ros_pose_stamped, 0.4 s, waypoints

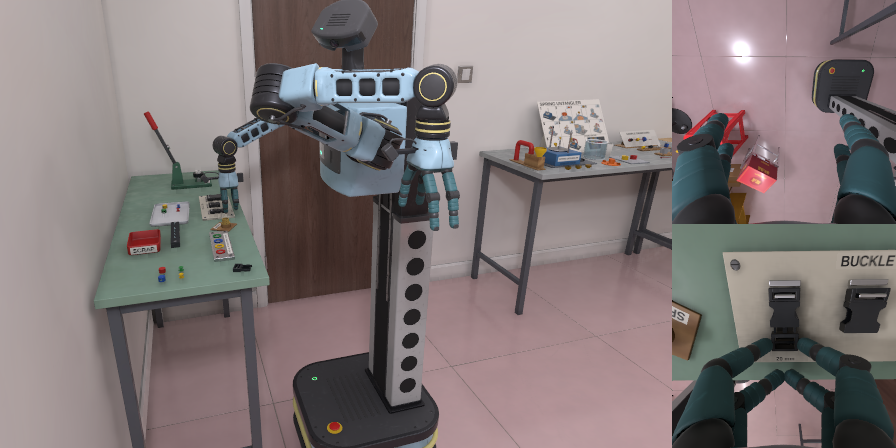R 356 -439 23, -1 0 -100, 0 -100 0, 24, tips 19 -19 131, 19 21 131, -19 7 127, -19 -7 126. L 76 496 296, 0 0 -100, 0 -100 0, 112, tips 19 66 131, 19 -66 131, -19 -66 131, -19 66 131. Base. Camera 485 1253 590, -28 -89 -36, -96 30 0
right_pose: {position: {x: 0.3559, y: -0.4386, z: 0.0228}, orientation: {x: -1.000, y: 0.000, z: 0.005, w: 0.001}}
right_gripper: {position: 0.0243}
right_thumb: {thumb_x: 0.0185, thumb_y: -0.0190, thumb_z: 0.1306}
right_index: {index_x: 0.0186, index_y: 0.0215, index_z: 0.1308}
right_middle: {middle_x: -0.0186, middle_y: 0.0074, middle_z: 0.1267}
right_ring: {ring_x: -0.0186, ring_y: -0.0066, ring_z: 0.1263}
left_pose: {position: {x: 0.0763, y: 0.4958, z: 0.2962}, orientation: {x: 1.000, y: 0.000, z: -0.001, w: 0.001}}
left_gripper: {position: 0.1117}
left_thumb: {thumb_x: 0.0186, thumb_y: 0.0661, thumb_z: 0.1310}
left_index: {index_x: 0.0186, index_y: -0.0662, index_z: 0.1310}
left_middle: {middle_x: -0.0186, middle_y: -0.0662, middle_z: 0.1310}
left_ring: {ring_x: -0.0186, ring_y: 0.0661, ring_z: 0.1310}
base: {forward: 0.0000, left: 0.0000, turn_left: 0.000}

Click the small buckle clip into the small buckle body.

right_pose: {position: {x: 0.3443, y: -0.4404, z: 0.0229}, orientation: {x: -1.000, y: -0.001, z: 0.003, w: 0.001}}
right_gripper: {position: 0.0268}
right_thumb: {thumb_x: 0.0185, thumb_y: -0.0163, thumb_z: 0.1306}
right_index: {index_x: 0.0186, index_y: 0.0183, index_z: 0.1307}
right_middle: {middle_x: -0.0186, middle_y: 0.0133, middle_z: 0.1309}
right_ring: {ring_x: -0.0186, ring_y: -0.0126, ring_z: 0.1305}
left_pose: {position: {x: 0.0763, y: 0.4957, z: 0.2963}, orientation: {x: 1.000, y: 0.000, z: -0.001, w: 0.001}}
base: {forward: 0.0001, left: 0.0000, turn_left: 0.000}
